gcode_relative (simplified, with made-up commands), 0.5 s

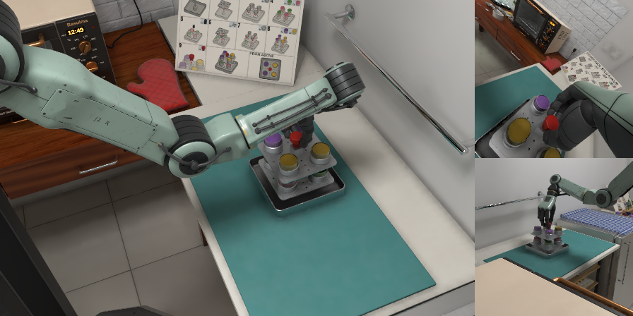R 601 242 980, 0 0 -100, -41 91 0, 29, tips 19 29 149, 31 78 151, 8 77 150, -13 49 79. Camera 385 -658 1866, 5 69 -72, 99 -13 -6

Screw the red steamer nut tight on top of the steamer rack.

G91 G1 X0.2 Y-0.3 Z0.5 A0.0 B0.1 C-43.7 S12.0
M100 (thumb) 2.4 15.8 -3.3
M100 (index) -1.1 -9.8 -2.4
M100 (middle) -0.1 -8.6 -2.5
M100 (ring) 0.0 0.7 -5.2
